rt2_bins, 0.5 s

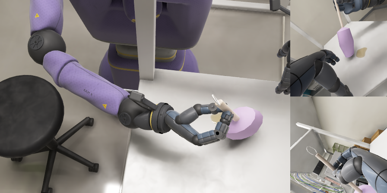R 592 222 1038, -41 78 47, 88 47 -1, 1, tips 17 31 105, 26 47 106, 7 47 106. L 409 388 921, 0 0 -100, -100 0 0, 83, tips 17 11 104, 26 -92 107, 7 -92 107. Camera 812 115 1538, -43 -7 -90, -14 99 -2

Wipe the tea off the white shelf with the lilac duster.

0 90 107 123 128 128 128 255 128 128 128 128 128 128 128 128 128 128 128 128 128 128 128 0 128 128 128 128 128 128 128 128 128
